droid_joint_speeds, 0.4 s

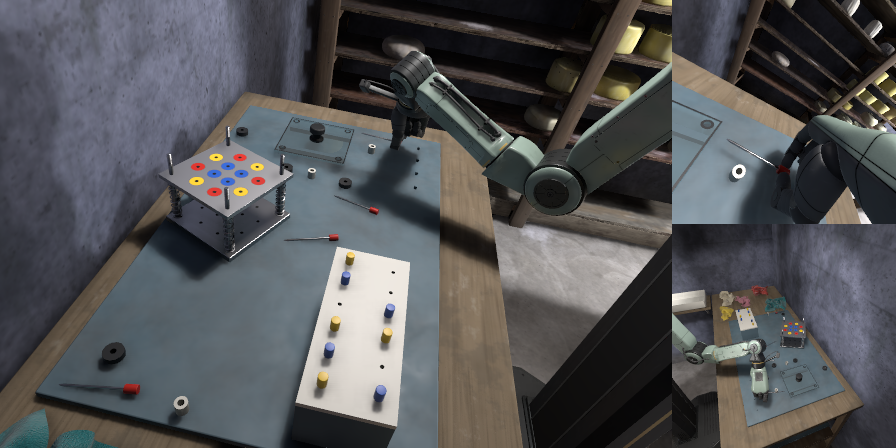R joints 27 15 96 -37 -101 69, 490 -337 922, 0 0 -100, -28 -96 0, 1, tips 23 41 128, 25 68 131, 8 53 78, -14 51 69. Torso joints 732. Base. Camera 547 664 1493, 5 -75 -66, -98 -17 12

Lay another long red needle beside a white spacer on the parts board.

[-0.03, 0.15, -0.32, -0.07, -0.22, 0.57, 1.00, 0.000, 0.000, 0.000, 0.000, 0.000, 0.000, 0.000, 0.000, 0.000, 0.000, 0.000, 0.000, 0.000, 0.000, 0.000, 0.000]
